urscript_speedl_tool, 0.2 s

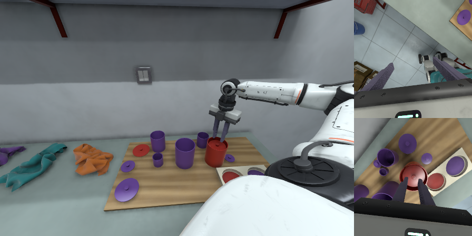R 213 395 469, 0 100 1, 69 1 -73, 32. L -394 168 -134, 0 100 0, 68 0 74, 128. Base. Head -47 31. Camera 580, 0 51 86, 100 0 0

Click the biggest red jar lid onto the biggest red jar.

speedl(in_tool([-0.061, -0.092, -0.123, 0.00, 0.00, 0.00]), a=5) # right
rq_move(191) # right
speedl(in_tool([0.000, 0.000, 0.000, 0.00, 0.00, 0.00]), a=5) # left
rq_move(0) # left
set_base([0.000, 0.000, 0.00])
set_head([0.00, 0.00])
